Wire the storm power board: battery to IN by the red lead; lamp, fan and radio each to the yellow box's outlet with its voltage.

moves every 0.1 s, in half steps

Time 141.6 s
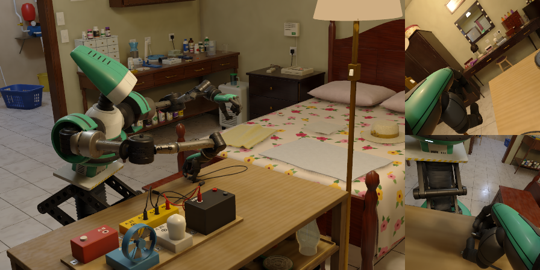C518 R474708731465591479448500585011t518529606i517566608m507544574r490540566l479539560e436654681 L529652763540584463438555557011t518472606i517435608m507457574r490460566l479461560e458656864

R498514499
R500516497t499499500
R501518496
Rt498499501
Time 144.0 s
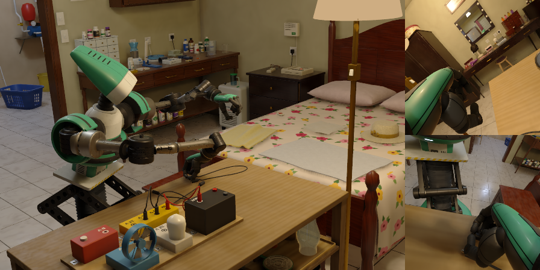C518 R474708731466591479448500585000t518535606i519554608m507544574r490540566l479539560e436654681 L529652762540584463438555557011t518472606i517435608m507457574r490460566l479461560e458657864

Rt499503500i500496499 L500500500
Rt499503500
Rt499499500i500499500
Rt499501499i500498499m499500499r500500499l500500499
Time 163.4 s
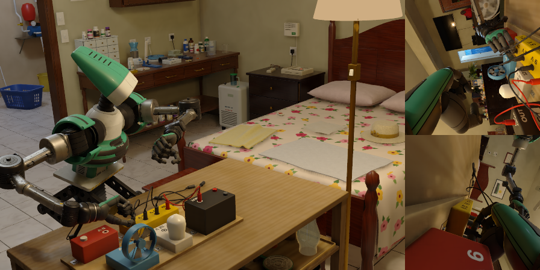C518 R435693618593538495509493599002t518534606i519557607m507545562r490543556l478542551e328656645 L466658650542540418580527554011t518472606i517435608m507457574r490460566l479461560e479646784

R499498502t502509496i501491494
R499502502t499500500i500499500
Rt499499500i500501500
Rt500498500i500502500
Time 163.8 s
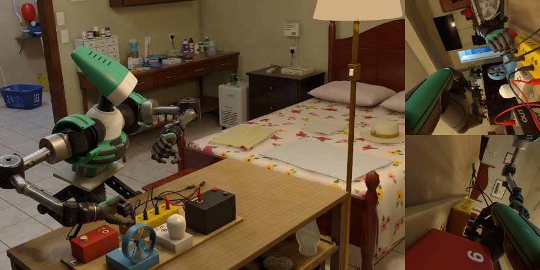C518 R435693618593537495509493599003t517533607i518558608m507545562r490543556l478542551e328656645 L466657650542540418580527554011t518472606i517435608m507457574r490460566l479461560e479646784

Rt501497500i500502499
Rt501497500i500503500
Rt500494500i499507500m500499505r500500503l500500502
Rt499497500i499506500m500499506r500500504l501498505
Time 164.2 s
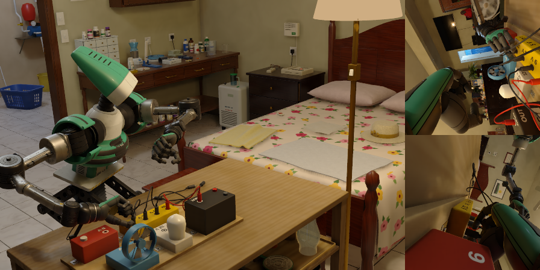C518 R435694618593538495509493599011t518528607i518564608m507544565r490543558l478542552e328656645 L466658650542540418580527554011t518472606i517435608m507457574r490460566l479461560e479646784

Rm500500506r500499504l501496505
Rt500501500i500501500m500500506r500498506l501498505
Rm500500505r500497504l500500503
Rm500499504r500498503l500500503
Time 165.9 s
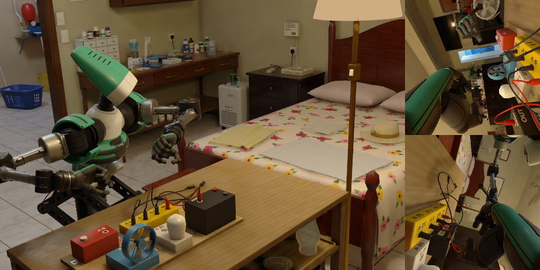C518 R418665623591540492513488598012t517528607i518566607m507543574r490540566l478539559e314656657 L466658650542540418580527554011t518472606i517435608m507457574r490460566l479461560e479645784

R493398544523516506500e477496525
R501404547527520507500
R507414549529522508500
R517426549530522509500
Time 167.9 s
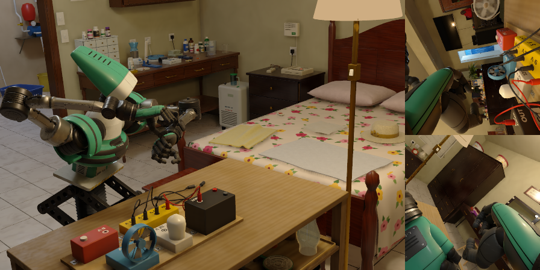C518 R470633657557582494582444510012t517528607i518566607m507543574r490540566l478539559e336601662 L466658650542540418580527554011t518472606i517435608m507457574r490460566l479461560e479646784

R587558502521518505500
R568564497517514504500
R551566494510510503500
R530560492504506501500
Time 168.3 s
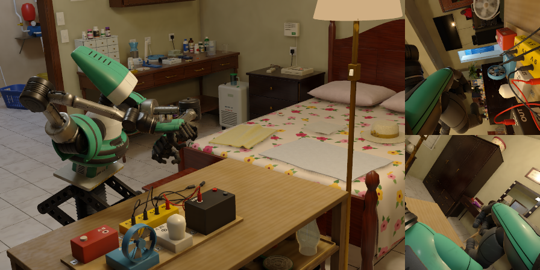C518 R483647657554584498584446497012t517528607i518566607m507543574r490540566l478539559e355594662 L466658650542540419580527554011t518472606i517435608m507457574r490460566l479461560e479646784

R517548493501504498500e528514474
R506528495
Ll499500500
hold
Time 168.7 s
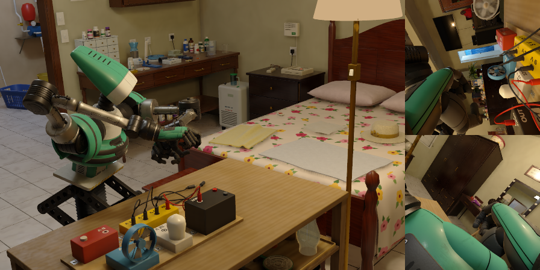C518 R485652656554584498584446496011t517529606i518566607m507543574r490540566l478539559e359595658 L466658650542540418580526554011t518472606i517435608m507457574r490460566l479461559e479646784

hold
Rt500499500 B500500499
B500500490
B500500475
B501500458
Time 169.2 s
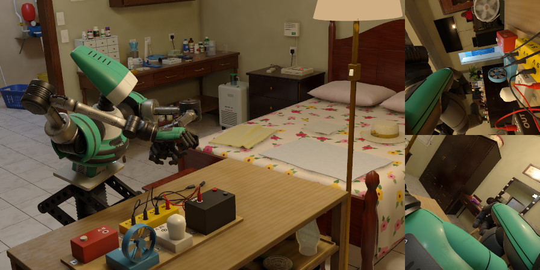C518 R482652653554584496584446493011t517529606i518566607m507543574r490540566l478539559e355595659 L462658647539540417582527551011t518472606i517435608m507457574r490460566l479461559e480646781

B501500444
B501499434
Rt500498500 Ll499500501 B501499430
B502500431
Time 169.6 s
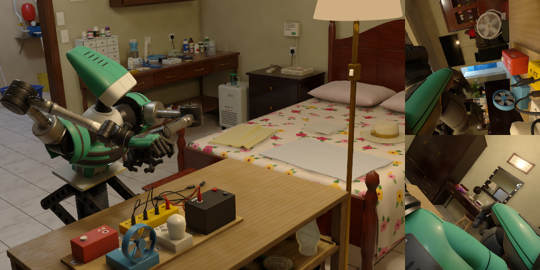C518 R460652634553584486581446478011t517529606i518566607m507543574r490540566l478539559e337595662 L440658631524540411589526536011t518472606i517435608m507457574r490460566l479461559e481646760

B501500436
R500500503 B501500446
B501500461
Ll500501500 B500500479
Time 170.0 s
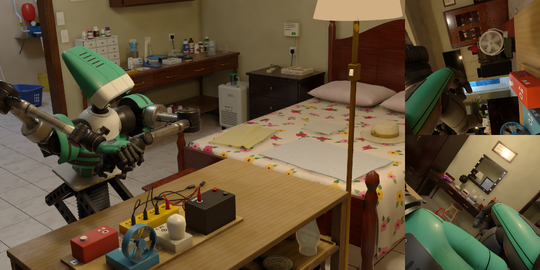C518 R438651621550584478577445466012t517528606i518566607m507543574r490540566l478539559e321596668 L418658622510540409594526522011t518472606i517435608m507457574r490460566l479461560e479646742

hold
hold
hold
hold
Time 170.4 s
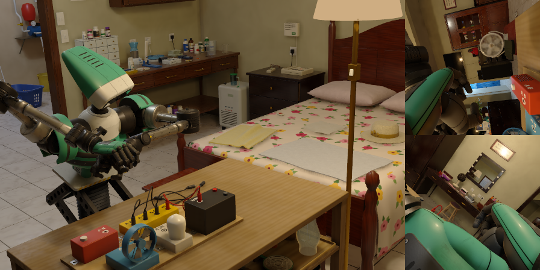C518 R437652620550584478576446465012t517528606i518566607m507543574r490540566l478539559e320595669 L416658621509540409594526521011t518472606i517435608m507457574r490460566l479461560e479646741

R500500500500500500500 L499500504500500500500
Rt501500500 L500498524
L505494545
Rt500501500 L527492558500498500500l500499500
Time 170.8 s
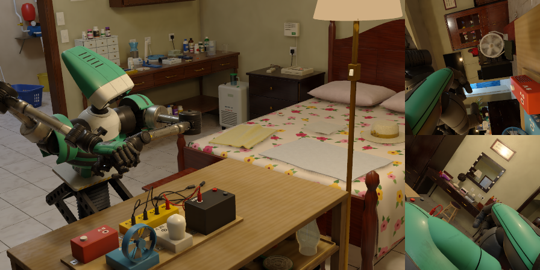C518 R437652620550584478576446465012t518528606i518566607m507543574r490540566l478539559e320595669 L417657626509539409594526521011t518472606i517435608m507457574r490460566l478462560e481649744

L549490559
L574492547500498500500
L593490531502496501500e533454567
L606490516e527488556
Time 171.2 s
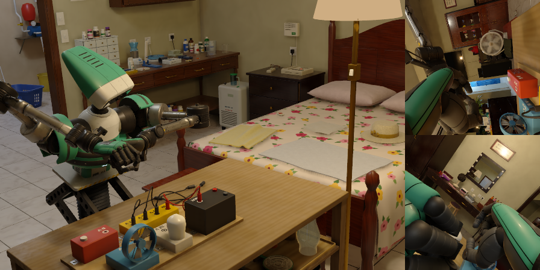C518 R437652620550584478576446465012t518528606i518566607m507543574r490540566l478539559e320595669 L428656635511539409594526522011t518472606i517435608m507457574r490460566l478461560e489645757

L609490506500496500500e520536541
L609494498501496498500
L609494494501496498500
L607496490500496500500
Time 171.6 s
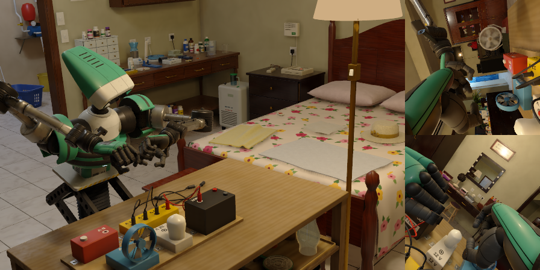C518 R437652620550584478576446465012t518528606i518566607m507543574r490540566l478539559e320596669 L454654636513540409593526525011t518472606i517435608m507457574r490460566l478461560e492654764

L607496487500496500500
L606496485500496500500e494520491
L606498482500496500500e492510484
L604500481500496500500e489508478
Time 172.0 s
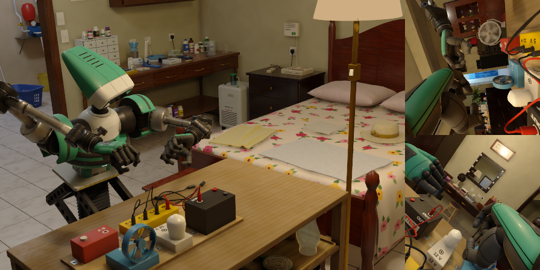C518 R437652620550584478576446465012t518528606i518566607m507543574r490540566l478539559e320595669 L473653634515540410593527527011t518472606i517435608m507457574r490460566l478461560e491660762

L601506481500496500500e486504471
L592508481501496498500
L578510484501496498500
L558516487500496500500
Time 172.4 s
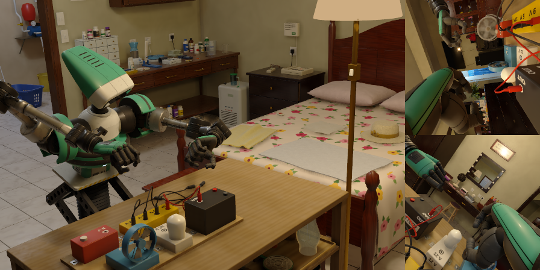C518 R437652620550584478576446465012t518528606i518566607m507543574r490540566l478539559e320595669 L493655630517540410592526529011t518472606i517435608m507457574r490460566l478461560e488660755

L541518490
L522512493
L507504497
hold
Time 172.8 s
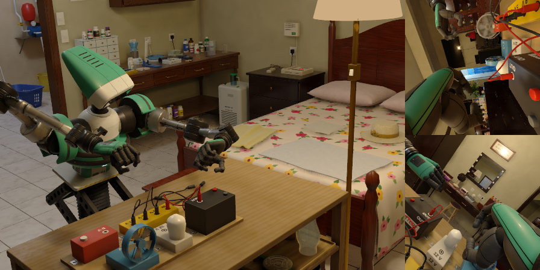C518 R437652620550584478576446465012t518528606i518566607m507543574r490540566l478539559e320595669 L501658628517540410592527530011t518472606i517435608m507457574r490460566l478461560e486661752

hold
hold
hold
R497498498
R491496496497498500500
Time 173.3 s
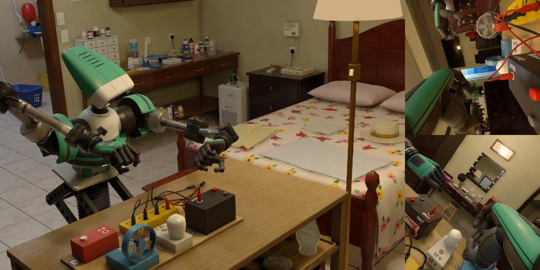C518 R437652620550584478576446465012t518528606i518566607m507543574r490540566l478539559e320595669 L501658628518540410592527530011t518472606i517435608m507457574r490460566l478461560e486661752

R483492490492496501500
R473490486486496502500
R465490480483494503500
R459492478480492503500
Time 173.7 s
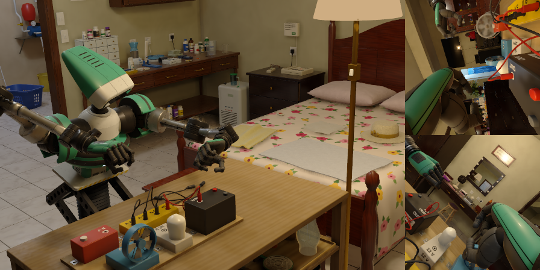C518 R432650617549582472578444473012t518528606i518566607m507543574r490540566l478539559e315598668 L501658628518540410592527530011t518472606i517435608m507457574r490460566l478461560e486661752

R453494477477490505500
R452496478471488506500
R452502481468484507500
R457510484465480507500
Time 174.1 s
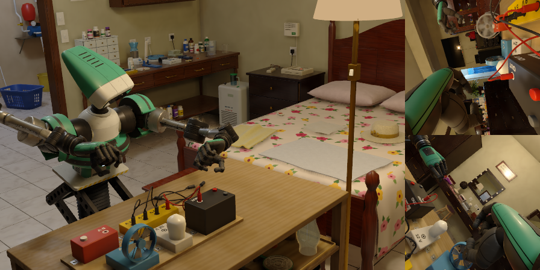C518 R422649612550577461582443491012t518528606i518566607m507543574r490540566l478539559e303608667 L501658628518540410592527530011t518472606i517435608m507457574r490460566l478461560e486661752

R464516489461476510500
R475524497459474510500
R493528507454468509500
R511532520450464509500
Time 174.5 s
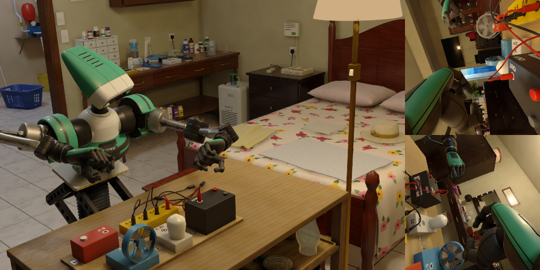C518 R417653611555567449583450524012t518528606i518566607m507543574r490540566l478539559e295627663 L501658628518540410592527530011t518472606i517435608m507457574r490460566l478461560e486661752

R531532532443458508500
R550530547435452508500e520592458
R568524563429448506500e537588451
R586516580423444505500e556582444
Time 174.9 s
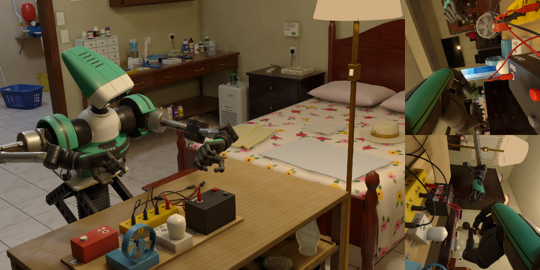C518 R424658618568548444572471563012t518528606i518566607m507543574r490540566l478539559e298646655 L501658628518540410592527530011t518472606i517435608m507457574r490460566l478461560e486661752

R597508598417440500500e576570444
R605496615411436498500e591552444
R603494632404432498500e606532447
R598488642397430493500e614510453
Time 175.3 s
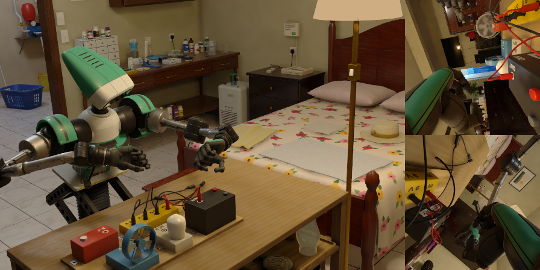C518 R448657643592514464531529591012t518528606i518566607m507543574r490540566l478539559e316657643 L501657628518540410592527530011t518472606i517435608m507457574r490460566l478461560e486660752

R588490653392430490500e618490461
R577494655389430490500e620472469
R562500651388430489500e619454481
R548510644386430488500e615442493
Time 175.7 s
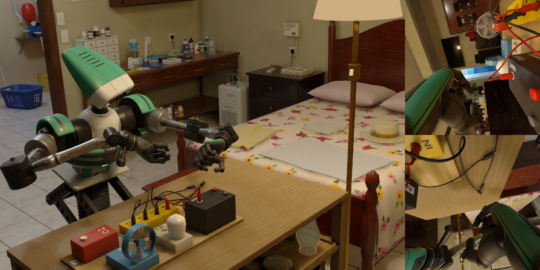C518 R465656677599496513497588548012t518528606i518566607m507543574r490540566l478539559e341652637 L501658628518540410592527530011t518472606i517435608m507457574r490460566l478461560e486661752

R535518630386432491500e605428503
R525526613388434492500e599420516
R516532595390438493500e589418526
R510536576394444494500e578416535
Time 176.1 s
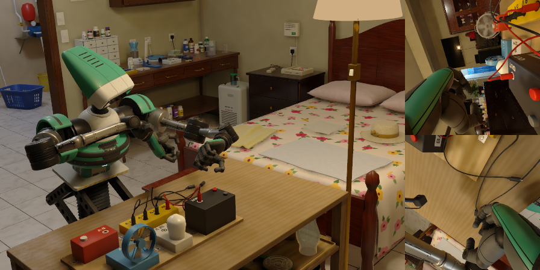C518 R470662702582519555501594467012t518528606i518566607m507543574r490540566l478539559e362637640 L501658628518540410592527530011t518472606i517435608m507457574r490460566l478461560e486661752

R506536553399448497500e569420541
R505534535405454499500e557422548
R502530521411460501500e549430549
R500526510420466502500e539436549
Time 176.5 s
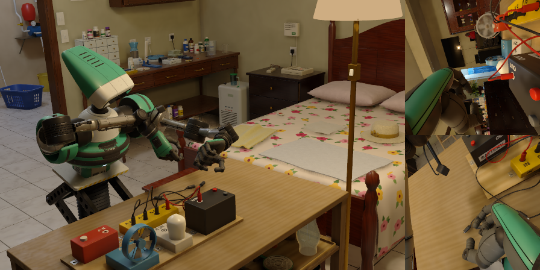C518 R471671711562557554523552418012t518528606i518566607m507543574r490540566l478539559e374621649 L501657628518540410592527530011t518472606i517435608m507457574r490460566l478461560e486660752

R503520500429472504500e531444546
R503514495439476503500e523452543
R501508491449482503500e518462537
R500506493460486501500e514474529
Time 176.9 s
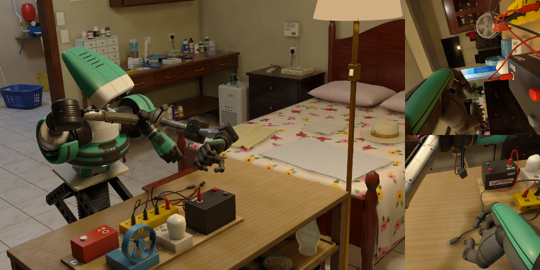C518 R471675709552579533539513409012t518528606i518566607m507543574r490540566l478539559e380611658 L501658628518540410592527530011t518472606i517435608m507457574r490460566l478461560e486661752

R500502493473490500500
R500502497484494501500
hold
R500500500497500500500
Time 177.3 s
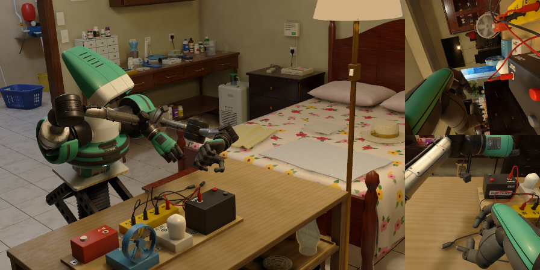C518 R471676708550583525544500410012t518528606i518566607m507543574r490540566l478539559e381608661 L501658628518540410592527530011t518472606i517435608m507457574r490460566l478461560e486661752

hold
hold
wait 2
R498498499
hold
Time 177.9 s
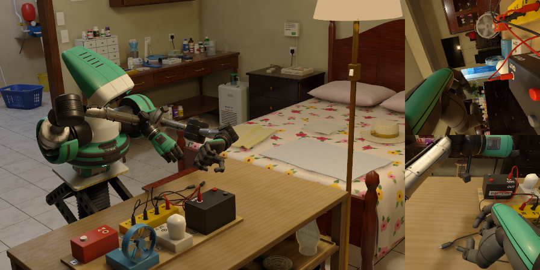C518 R471676707550583524544500410012t518528606i518566607m507543574r490540566l478539559e381608661 L501658628518540410592527530011t518472606i517435608m507457574r490460566l478461560e486661752

hold
hold
R496512499 L502490511499494504500
R492528497 L505480523500490510500
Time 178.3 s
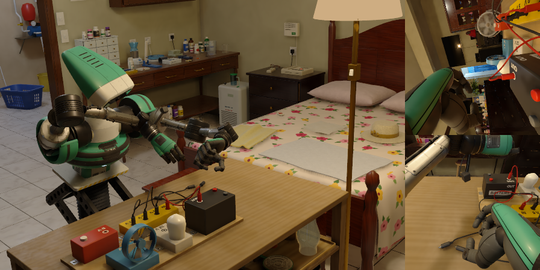C518 R470677707550583524544500410012t518528606i518566607m507543574r490540566l478539559e381609660 L501656630519541411590529533011t518472606i517435608m507457574r490460566l478461560e487661754

R491552496 L508478537503484517500
R494570498e524522500 L508482545505480521500
R498580499 L509484553505478523500
R502576501 L510484559503478527500e528484578
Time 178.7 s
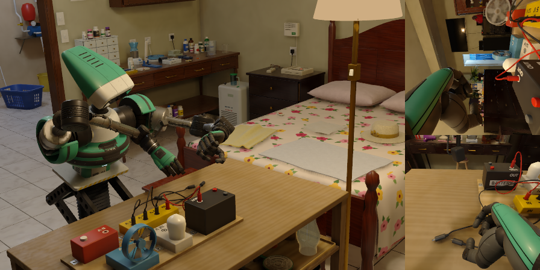C518 R469690707550583525544500410012t518528606i518566607m507543574r490540566l478539559e385613660 L503653638525546415581538544011t518472606i517435608m507457574r490460566l478461560e492661766

R505564503 L509486560503476527500
R508550503 L509486560503474527500
R506526502 L509486560503476527500
R502508501 L512488560505476528500
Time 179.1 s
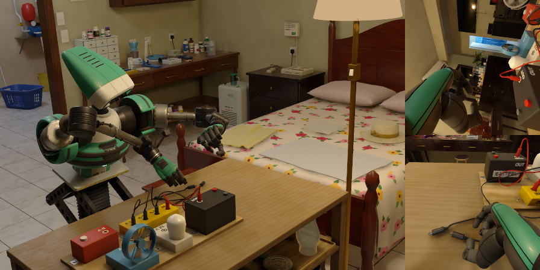C518 R471700707550583525544500410012t518528606i518566607m507543574r490540566l478539559e391619661 L506651652531554422560553560011t518472606i517435608m507457574r490460566l478461560e496655783

L512490560505476528500
L512490560505476528500
L511492561505476528500e492438567
L512492560505474528500e488446562
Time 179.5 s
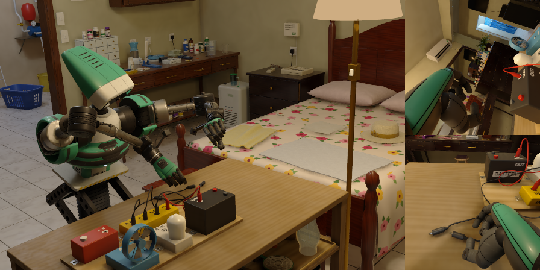C518 R471700707550583525544500410012t518528606i518566607m507543574r490540566l478539559e391619661 L509649665533562429537561570011t518472606i517435608m507457574r490460566l478461560e496644797

L512492560505474528500e488474555
L512492560505474528500e489496551
L513496561505474528500
L515494559505474528500
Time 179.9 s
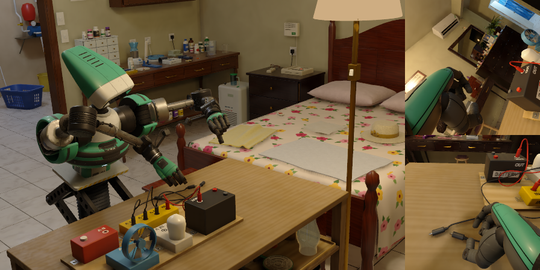C518 R471700707550583525544500410012t518528606i518566607m507543574r490540566l478539559e391619661 L511648677533569436514563576011t518472606i517435608m507457574r490460566l478461560e493641809

L515498559506474529500
L515496559505474528500
L515498559505474528500
L514502556504476525500
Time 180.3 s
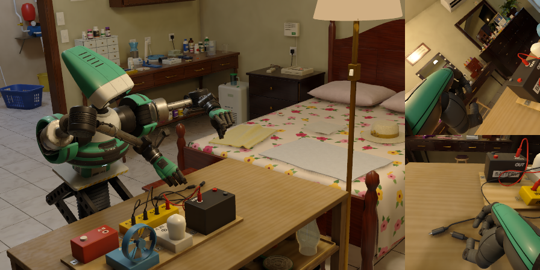C518 R471700707550583525544500410012t518528606i518566607m507543574r490540566l478539559e391619661 L514649691528579445483561578011t518472606i517435608m507457574r490460566l478461560e490643818

L511504550504478522500
L510506541505482521500
L507510532503486517500
L505514523502490511500
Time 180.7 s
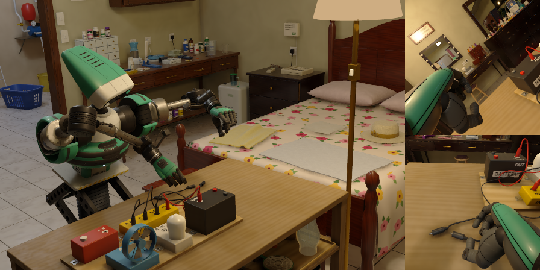C518 R471700707550583525544500410012t518528606i518566607m507543574r490540566l478539559e391619661 L516651699524583450466556576011t518472606i517435608m507457574r490460566l478461560e488644824

L502510514503494507500
hold
hold
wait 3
L498500499
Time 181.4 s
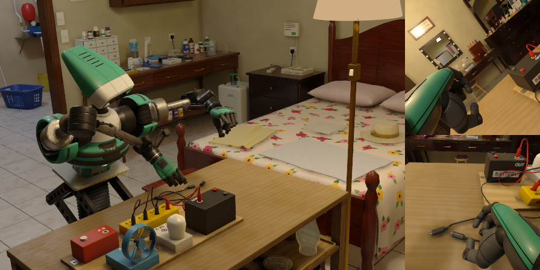C518 R471700707550583525544500410012t518528606i518566607m507543574r490540566l478539559e391619661 L516652701523584451464554576011t518472606i517435608m507457574r490460566l478461560e487644825

L500500497
hold
hold
hold
R508504506
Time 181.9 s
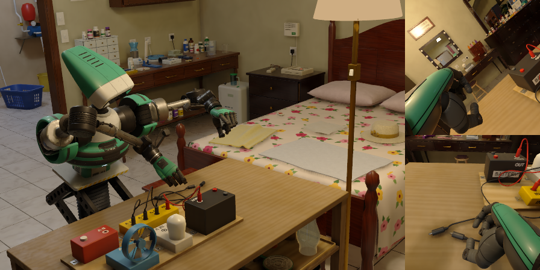C518 R471700707550583525544500410012t518528606i518566607m507543574r490540566l478539559e391619661 L516652700523584451464554576011t518472606i517435608m507457574r490460566l478461560e487644824

R519510511
R524514515
R524516515
R522516511
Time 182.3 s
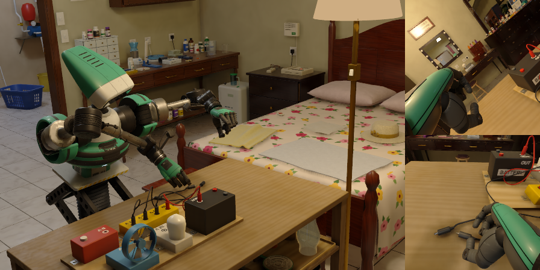C518 R475703710550583525544500410012t518528606i518566607m507543574r490540566l478539559e395622663 L516652700523584451464554576011t518472606i517435608m507457574r490460566l478461560e487644824

R516518509501498498500
R510516507
R506514502
R503514500
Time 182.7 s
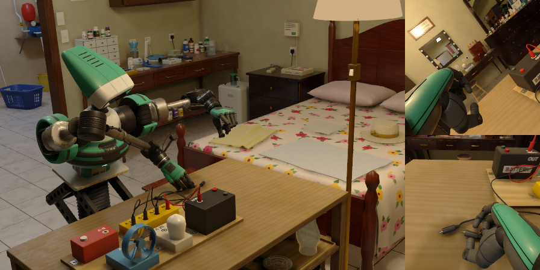C518 R478707711550583525545500411012t518528606i518566607m507543574r490540566l478539559e398624665 L516652700523584451464554576011t518472606i517435608m507457574r490460566l478461560e487644824

R500514500
R499510502
R500508500
R500506500
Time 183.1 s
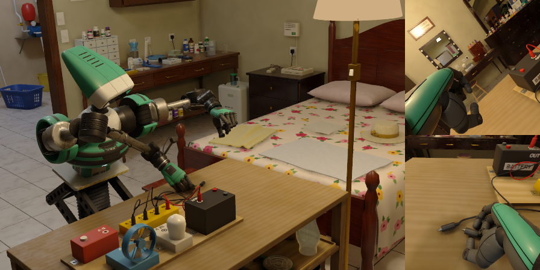C518 R478709711550583525545500411012t518528606i518566607m507543574r490540566l478539559e399626665 L516652700523584451464554576011t518472606i517435608m507457574r490460566l478461560e487644824

R500506500
hold
Rm499500501
hold
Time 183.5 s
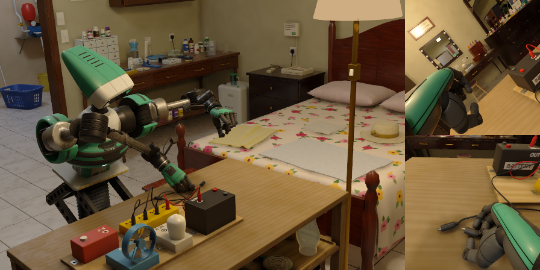C518 R478710711550583525545500411012t518528606i518566607m506543573r490540566l478539559e399626665 L516652700523584451464554576011t518472606i517435608m507457574r490460566l478461560e487644824

Rm499501502l501500500
Rm500501502
hold
hold
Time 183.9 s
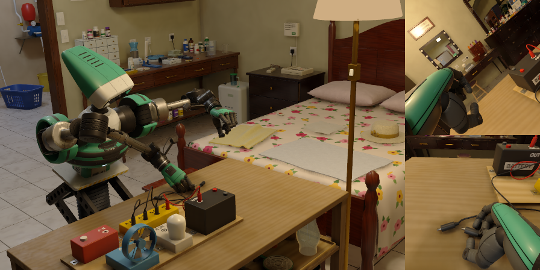C518 R478710711550583525545500411012t518528606i518566607m506543574r490540566l479539559e399626665 L516652700523584451464554576011t518472606i517435608m507457574r490460566l478461560e487644824

R500506500
R500508500m500500502
Rl500500501
L500500500
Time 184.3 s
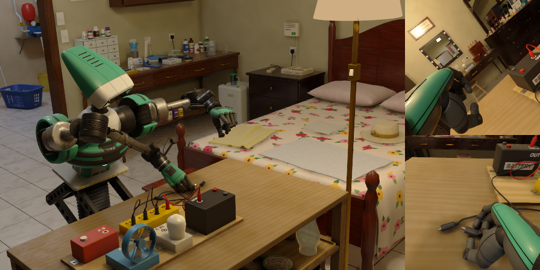C518 R478710711550583525545500411011t518528606i518566607m506543573r490540566l479539559e399626665 L516652700523584451464554576011t518472606i517435608m507457574r490460566l478461560e487644824

hold
Rm500501503
Rt500503500i500498500m500500502
Rt500505500i500495500m500500501
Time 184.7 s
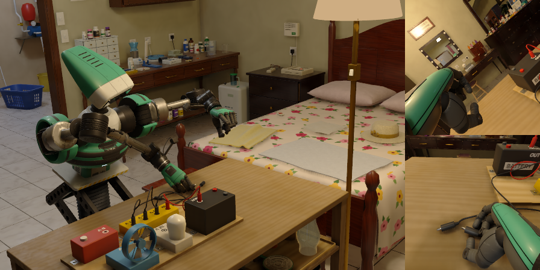C518 R478710711550583525545500411011t518529606i518566607m506543574r490540566l479539560e399626665 L516652700523584451464554576011t518472606i517435608m507457574r490460566l478461560e487644825

hold
Ri501495500l500500499
Ri501495500l500500499
Rt500501500i501495500l500501500
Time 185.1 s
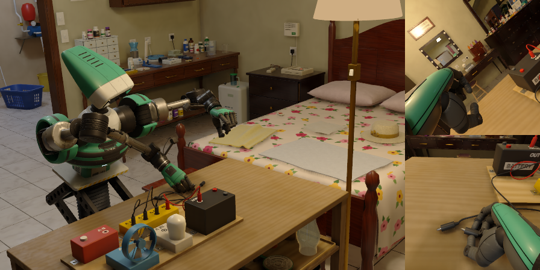C518 R478710711550583525545500411004t518533606i518560608m506543573r490540566l479539559e399626665 L516652700523584451464554576011t518472606i517435608m507457574r490460566l478461560e487644825

Rt500498500i500499500
Rt500507497i501492496m500501500r500501499l500500499
Rt502515492i503485491m500500497r500500497l500500497
Rt502520489i504482488
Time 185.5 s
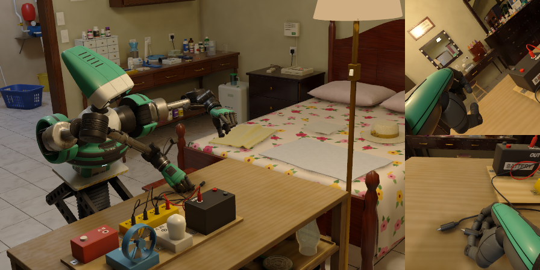C518 R478710711550583525545500410002t518534606i518557607m506543572r490540565l479539558e399626665 L516652700523584451464554576011t518472606i517435608m507457574r490460566l478461560e487644825

R499506502i504482489m500500497r500500497
Rt502519489m500500497r500500497l501501498
Rm500500497l501501498
Rm500500497r500500497l501501498
